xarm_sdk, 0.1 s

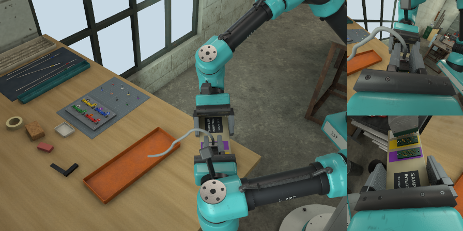R 700 -97 1043, 23 82 -52, 94 -32 -9, 84. L 746 -8 1101, -31 -94 11, -94 32 10, 21. Camera 1007 492 1720, -22 -69 -69, -95 30 0
right.set_servo_cartesian([700.4, -96.9, 1042.6, -170.3, -58.1, 62.8])
right.set_gripper_position(759)
left.set_servo_cartesian([745.6, -8.2, 1101.2, 43.5, -81.6, 27.8])
left.set_gripper_position(190)

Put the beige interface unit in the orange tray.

right.set_servo_cartesian([700.3, -97.1, 1043.3, -170.0, -58.5, 62.4])
right.set_gripper_position(668)
left.set_servo_cartesian([744.6, -8.2, 1099.3, 43.4, -81.7, 27.9])
left.set_gripper_position(105)
